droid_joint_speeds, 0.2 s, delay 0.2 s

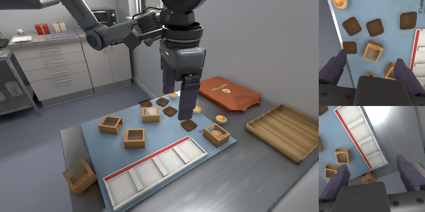R joints -34 128 8 125 -47 9 143, 366 -390 332, 0 0 -100, 0 -100 0, 94. L joints 24 -11 -41 86 20 -113 23, 459 -59 250, 0 0 -100, 0 -100 0, 94. Torso joints 602. Base. Camera 246 -662 532, 23 77 -59, 96 -28 1

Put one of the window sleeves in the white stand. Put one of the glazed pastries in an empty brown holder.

[-0.01, 0.00, 0.01, 0.00, 0.00, 0.00, 0.01, 0.00, 0.00, 0.01, 0.00, 0.01, 0.00, 0.00, 0.00, 0.00, 0.000, 0.122, 0.175, -0.61]
